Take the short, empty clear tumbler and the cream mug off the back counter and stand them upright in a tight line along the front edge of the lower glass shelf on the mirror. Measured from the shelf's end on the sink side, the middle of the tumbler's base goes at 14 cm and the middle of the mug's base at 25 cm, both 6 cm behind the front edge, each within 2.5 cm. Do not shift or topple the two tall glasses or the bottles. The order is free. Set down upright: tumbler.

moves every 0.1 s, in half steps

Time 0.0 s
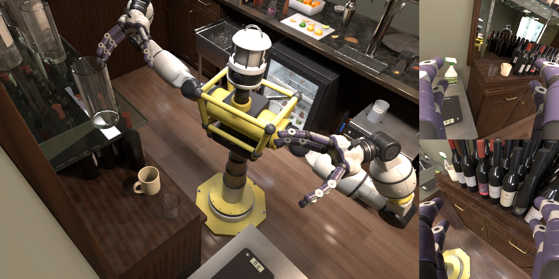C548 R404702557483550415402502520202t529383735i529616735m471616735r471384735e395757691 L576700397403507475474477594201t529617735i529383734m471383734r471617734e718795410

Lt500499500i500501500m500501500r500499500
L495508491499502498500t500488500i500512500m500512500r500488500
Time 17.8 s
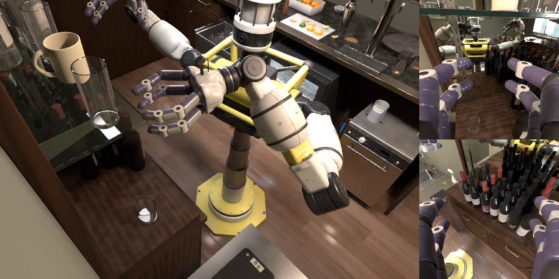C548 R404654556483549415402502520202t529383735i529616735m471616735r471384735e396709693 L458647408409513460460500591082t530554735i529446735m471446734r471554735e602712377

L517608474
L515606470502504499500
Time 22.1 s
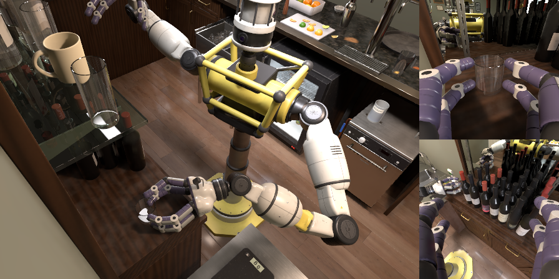C548 R404654557483550415402502520202t529383735i529616735m471616735r471384735e396708693 L454750383405511472471500596068t530546735i529453735m471454734r471546735e640786382

Lt500501500i500501500m500505500r500495500
Lm500500501r500499500
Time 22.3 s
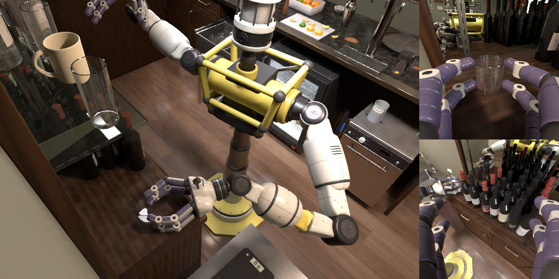C548 R404654557483550415402502520202t529383735i529616735m471616735r471384735e396708693 L454750383405511472471500596066t530546735i529454735m471456735r471544735e640786382

Lt500494499i500506499m500505499r500495499
Lt500490498i500512497m500511497r500489497
Lt500487497i500517496m500516496r500484496
L499496498t500489497
L500480500
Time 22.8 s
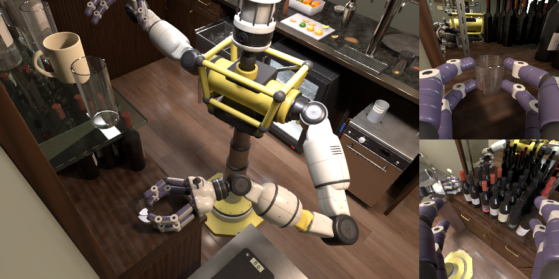C548 R404654557483550415402502520202t529383735i529616735m471616735r471384735e396708693 L454749383405511472471500596065t529545734i529455735m471457734r471543734e640786382

L500456500
L501424506500498500500
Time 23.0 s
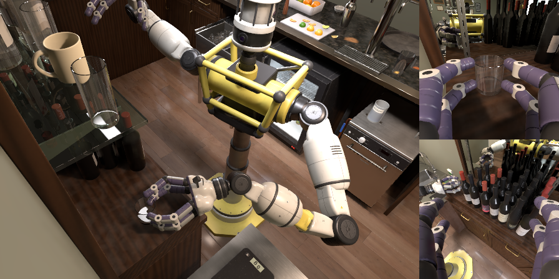C548 R404654556483550415402502520202t529383735i529616735m471616735r471384735e396708693 L454746383405511471471500596065t529545734i529455735m471457734r471543734e639784381

L502400511500496500500e467442476
L503386517500492500500e452434475
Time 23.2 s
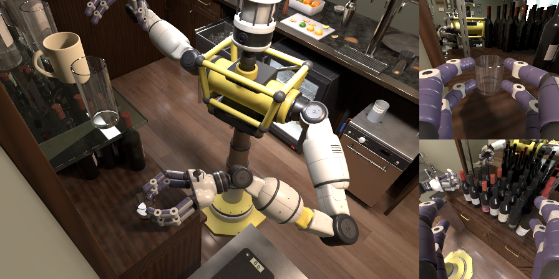C548 R404654557483550415402502521202t529383735i529616735m471616735r471384735e397708693 L454736384405510470470500595065t529545734i529455735m471457734r471543734e636778379

L506386522500488500500e444436478
L507388524500486500500
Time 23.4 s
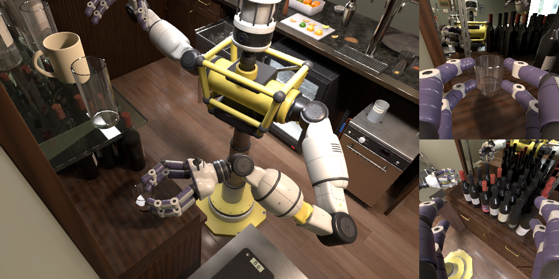C548 R404654557483550415402502521202t529383735i529616735m471616735r471384735e397708693 L455723386406511466466500594065t529545734i529455735m471457734r471543734e630771376

L506390522500486500500
L506384522498486501500
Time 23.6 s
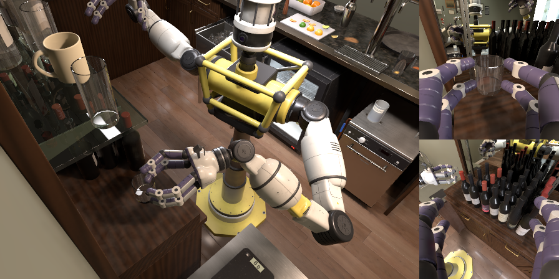C548 R404654557483550415402502521202t529383735i529616735m471616735r471384735e397708693 L456712388408511462462500592065t529545734i529455735m471457734r471543734e623764375

L506388525498486501500
L506386525498486501500
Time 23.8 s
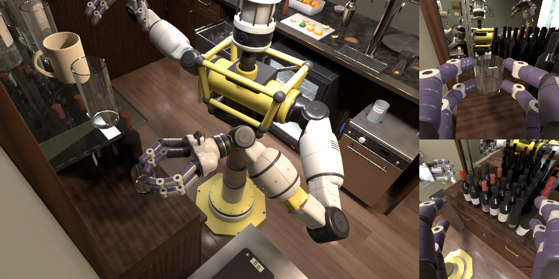C548 R404654557483550415402502521202t529383735i529616735m471616735r471384735e397708693 L457700390410511457457500590065t529545734i529455735m471457734r471543734e615756374

L505388523500486500500
L507384524500486500500
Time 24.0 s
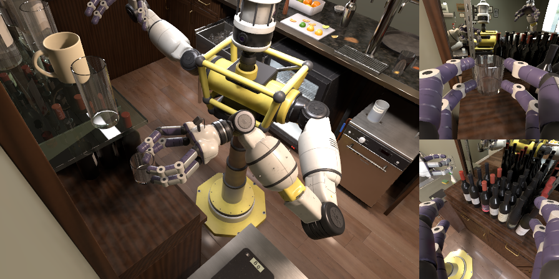C548 R404654557483550415402502521202t529383735i529616735m471616735r471384735e397708693 L457688393412511453453500588064t529545734i529455735m471457734r471543734e608746374

L507388524500486500500
L507388524499486503500
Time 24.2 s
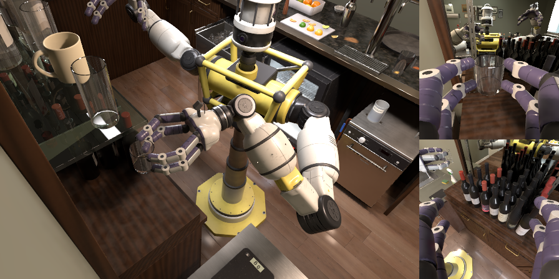C548 R404654557483550415402502521202t529383735i529616735m471616735r471384735e397708693 L458676395415512449449500586064t529545734i529455735m471457734r471543734e601736375

L505388523499486503500
L506390525498486501500
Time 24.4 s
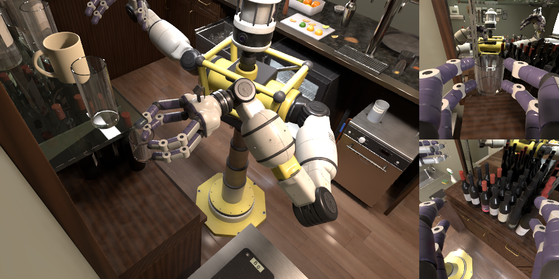C548 R404654557483550415402502521202t529383735i529616735m471616735r471384735e397708693 L459665397417511445444500583064t529545734i529455735m471457734r471543734e596725377

L506386525498486501500
L506388525498486501500
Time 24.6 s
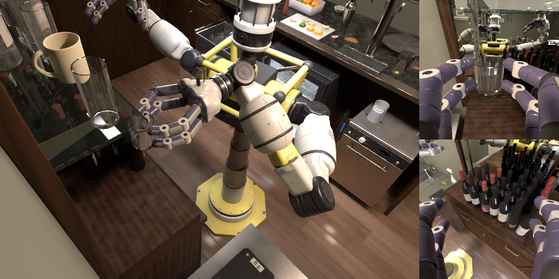C548 R404654557483550415402502521202t529383735i529616735m471616735r471384735e397708693 L460652399420512441440500580064t529545734i529455735m471457734r471543734e590714380

L507390524499486503500
L507390524499486503500
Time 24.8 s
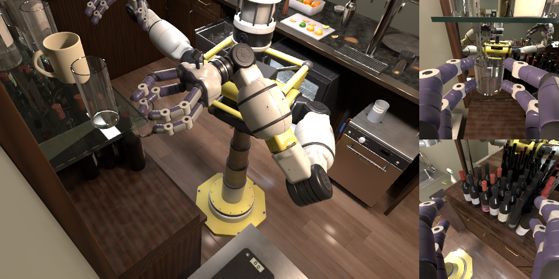C548 R404654557483550415402502521202t529383735i529616735m471616735r471384735e397708693 L461641402424512437436500577064t529545734i529455735m471457734r471543734e586703384

L507386524497486502500e463406548
L505386523497488502500e467412550
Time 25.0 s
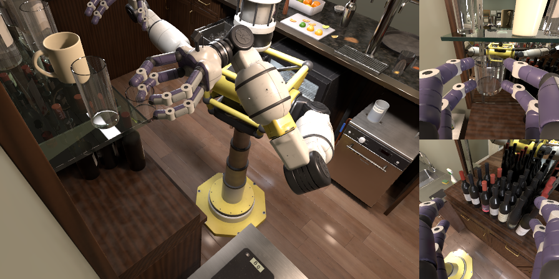C548 R404654556483550415402502521202t529383735i529616735m471616735r471384735e397708693 L462628404427512433432500574064t529545734i529455735m471457734r471543734e582692390

L500390516498488504500e477414551
L496392505498492504500e514398550
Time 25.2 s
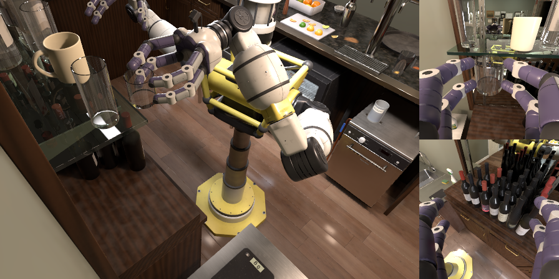C548 R404654557483550415402502521202t529383735i529616735m471616735r471384735e397708693 L462617406430512430429500571064t529545734i529455735m471457734r471543734e579682395

L491396501497496502500e545392547
L495414496498498504500e538422536
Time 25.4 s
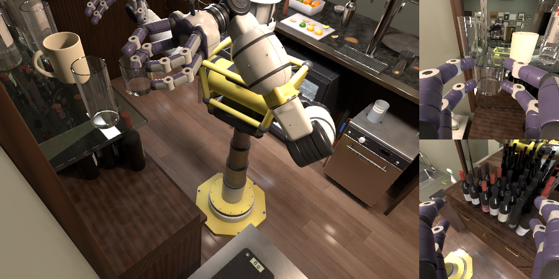C548 R404654557483550415402502521202t529383735i529616735m471616735r471384735e397708693 L461606405432513427427501568064t529545734i529455735m471457734r471543734e583669402

L494440494
L493472492
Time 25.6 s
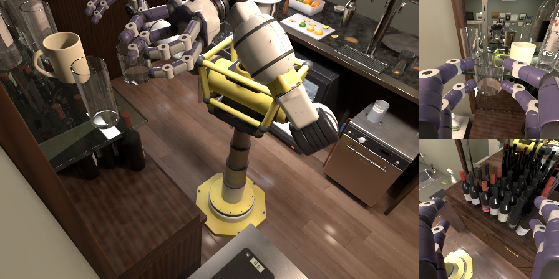C548 R404654557483550415402502521202t529383735i529616735m471616735r471384735e397708693 L460599406433513427426500568064t529545734i529455735m471457734r471543734e584664405

hold
hold
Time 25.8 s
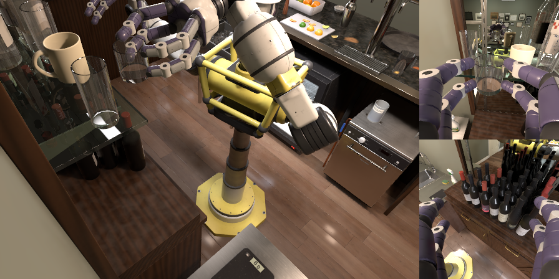C548 R404654556483550415402502520202t529383735i529616735m471616735r471384735e396709693 L460598405432513428427500568064t529545734i529455735m471457734r471543734e584664405

hold
L500498500497502502500
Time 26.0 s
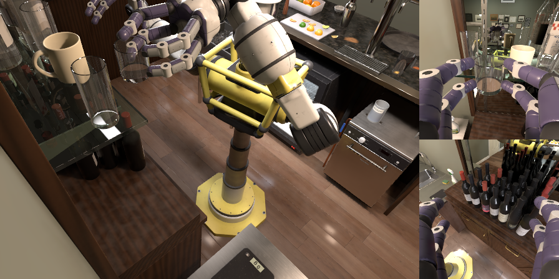C548 R404654557483550415402502520202t529383735i529616735m471616735r471384735e396708693 L460598405432511428427500569064t529545734i529455735m471457734r471543734e584664405

L497500499
L492502491
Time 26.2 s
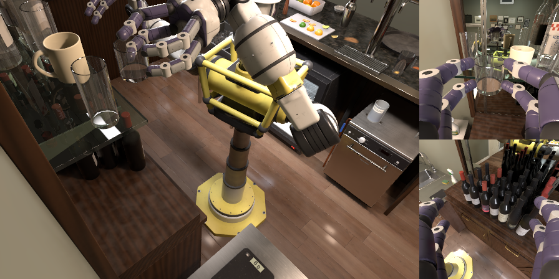C548 R404654557483550415402502520202t529383735i529616735m471616735r471384735e396709693 L460598405431510428428500569064t529545734i529455735m471457734r471543734e584665404

L481502481
L466502467
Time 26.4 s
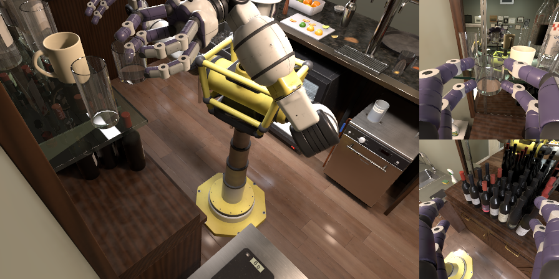C548 R404654557483550415402502520202t529383735i529616735m471616735r471384735e396708693 L459598404431510428428500569064t529545734i529455735m471457734r471543734e584665404

L454504455
L451504450
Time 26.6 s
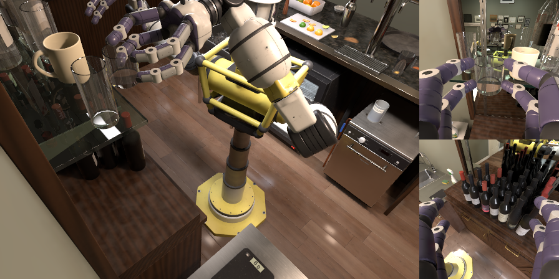C548 R404654557483550415402502521202t529383735i529616735m471616735r471384735e397708693 L453598398432511428427500569064t529545734i529455735m471457734r471543734e582666404

L458504453
L463502459
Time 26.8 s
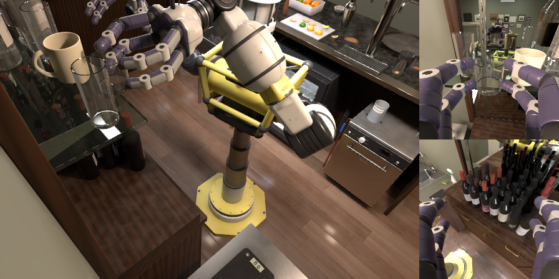C548 R404654557483550415402502521202t529383735i529616735m471616735r471384735e397708693 L448599393432511428427500569064t529545734i529455735m471457734r471543734e580667405

L469500465
L475504473
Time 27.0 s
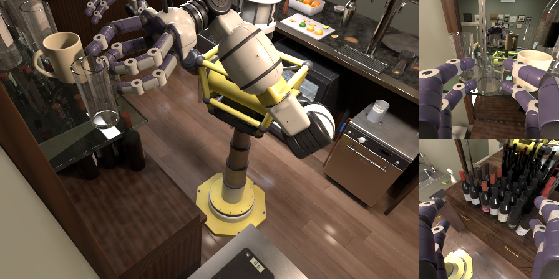C548 R404654557483550415402502521202t529383735i529616735m471616735r471384735e397708693 L444599389432511428427500569064t529545734i529455735m471457734r471543734e578668405

L482510483
L490510492
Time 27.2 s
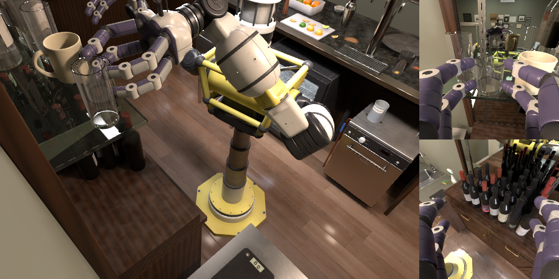C548 R404654557483550415402502521202t529383735i529616735m471616735r471384735e397708693 L442600387432511428428500569064t529545734i529455735m471457734r471543734e578669404

hold
hold
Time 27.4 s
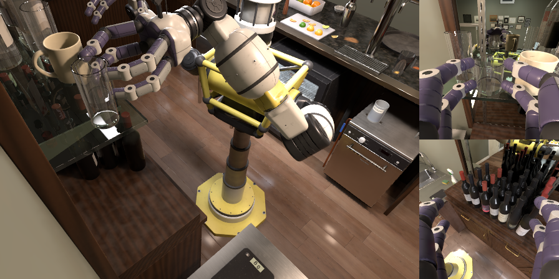C548 R404654557483550415402502520202t529383735i529616735m471616735r471384735e396708693 L442601386431510428428500569064t530545734i529455735m471457734r471543734e578669404

L500504500t500495499i500508498m500507498r500493498
Lt499500500i500501500m500501500r500499500
L501504502t500502500i500498500m500498500r500502500
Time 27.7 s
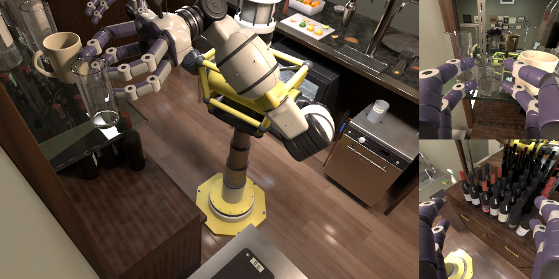C548 R404654557483550415402502520202t529383735i529616735m471616735r471384735e396709693 L442601386431510428428500569066t529546734i529454735m471456734r471544734e578669404

Lt500504500i500496500m500496500r500504500
L501502502t500505500i500495500m500493500r500507500
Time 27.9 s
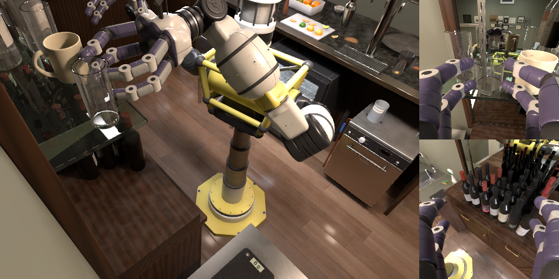C548 R404654557483550415402502520202t529383735i529616735m471616735r471384735e396709693 L442601387431510428428500569069t529547734i529452735m471455734r471545734e578670403

L505500504
L518498517t500502500i500498500e498498501
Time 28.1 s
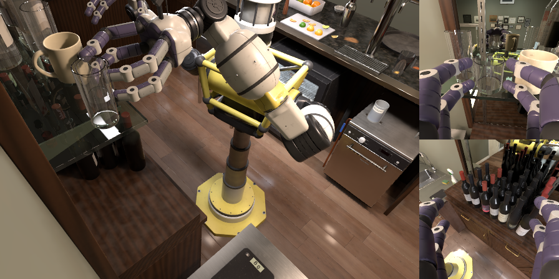C548 R404654557483550415402502520202t529383735i529616735m471616735r471384735e396708693 L442601387431510428428500569074t529550734i529450735m471451734r471549734e578670403

L531496532
L546496549
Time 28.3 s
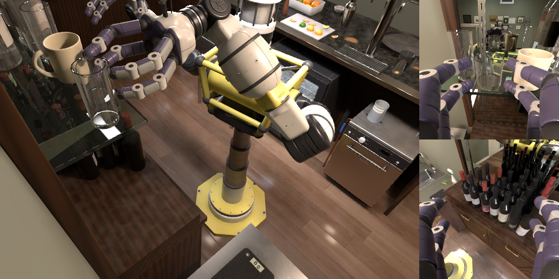C548 R404654557483550415402502520202t529383735i529616735m471616735r471384735e397709693 L444601389431510428428500569076t529551734i529449735m471449734r471551734e579670403

L560496560502498499500
L570496572
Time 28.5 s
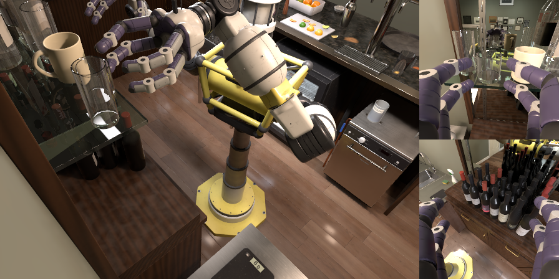C548 R404654557483550415402502520202t529383735i529616735m471616735r471384735e396709693 L452601396431509428428500569076t529551734i529449735m471449734r471551734e582669402

L575498581
L575500581e538462512
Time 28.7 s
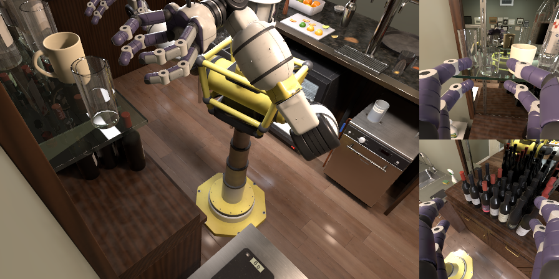C548 R404654557483549415402502520202t529383735i529616735m471616735r471384735e396709693 L460601405431509428428500569076t529551734i529449735m471449734r471551734e586666402

L572498576e546452519
L557498559e536458520
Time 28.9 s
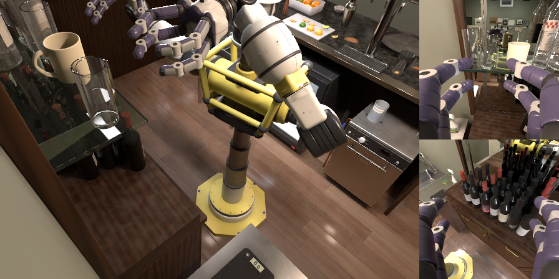C548 R404654557483549415402502520202t529383735i529616735m471616735r471384735e396709693 L467601413431508428428500569076t529551734i529449735m471449734r471551734e591662403

L540498543
L517502520
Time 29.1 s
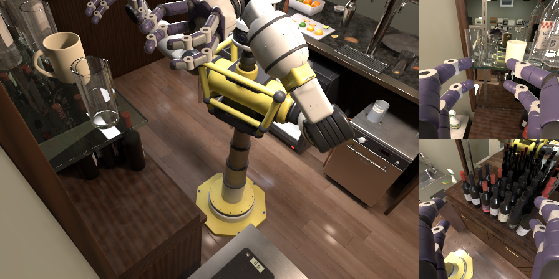C548 R404654557483549415402502520202t529383735i529616735m471616735r471384735e396709693 L472600418431509428428500569076t529551734i529449735m471449734r471551734e593659405

L505502504
hold
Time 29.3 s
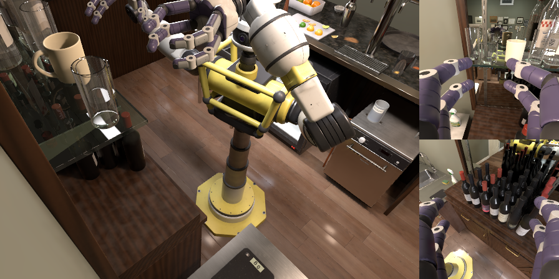C548 R404654557483550415402502520202t529383735i529616735m471616735r471384735e397708693 L473601419432510428427500569076t529551734i529449735m471449734r471551734e594659405

hold
hold
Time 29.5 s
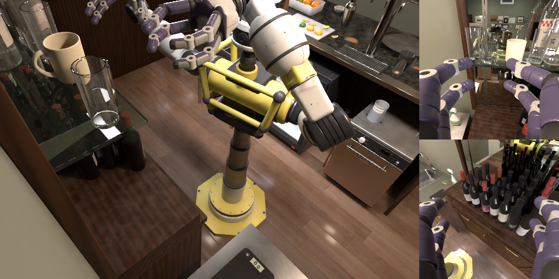C548 R404654557483550415402502520202t529383735i529616735m471616735r471384735e397708693 L473601419432510428427500569076t529551734i529449735m471449734r471551734e593659405

hold
hold
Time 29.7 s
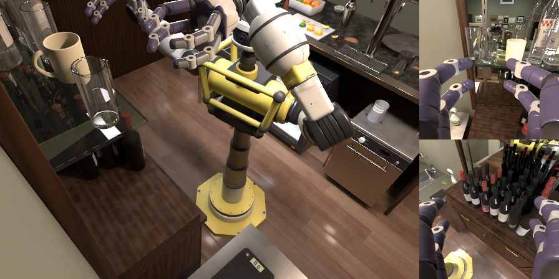C548 R404654557483550415402502520202t529383735i529616735m471616735r471384735e397708693 L473601419432511428427500569076t529551734i529449735m471449734r471551734e593659406

hold
hold
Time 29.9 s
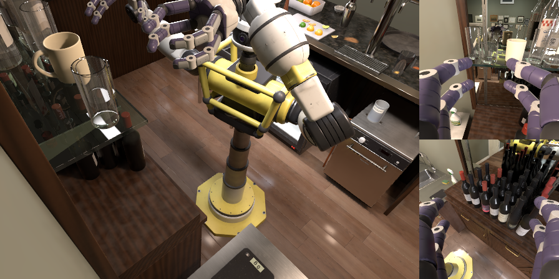C548 R404654557483550415402502520202t529383735i529616735m471616735r471384735e397708693 L473601419432511428427500569076t529551734i529449735m471449734r471551734e593659406

hold
hold
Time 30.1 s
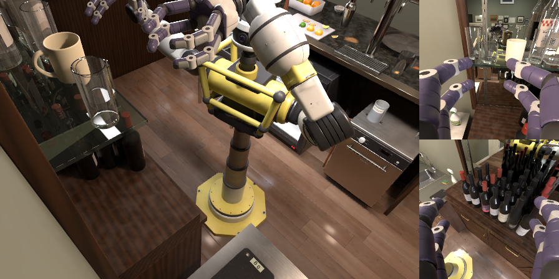C548 R404654557483550415402502520202t529383735i529616735m471616735r471384735e397708693 L473601419432511428427500569076t529551734i529449735m471449734r471551734e593659406

hold
hold
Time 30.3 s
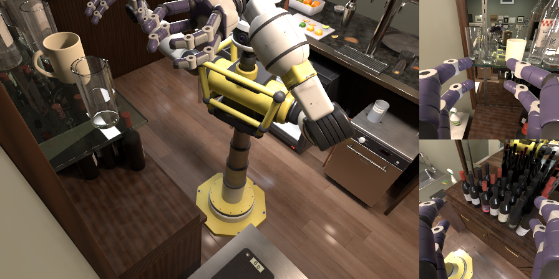C548 R404654557483550415402502520202t529383735i529616735m471616735r471384735e397708693 L473601419432511428427500569076t529551734i529449735m471449734r471551734e593659406

done
